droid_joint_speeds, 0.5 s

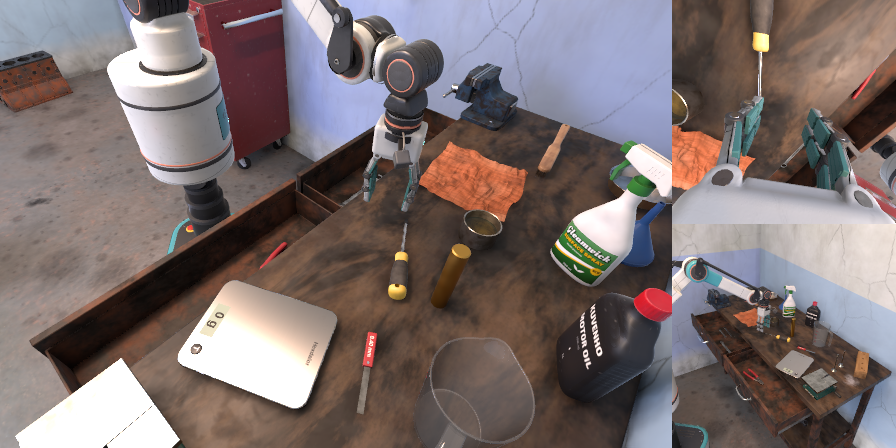R joints 47 54 123 0 90 -111, 546 -561 249, -1 0 -100, -90 44 1, 66. Torso joints 192. Camera 356 -1093 725, 11 69 -72, 99 -12 3

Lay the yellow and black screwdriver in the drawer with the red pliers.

[0.19, 0.47, -0.45, 0.01, 0.00, -0.41, 0.45, 0.000]
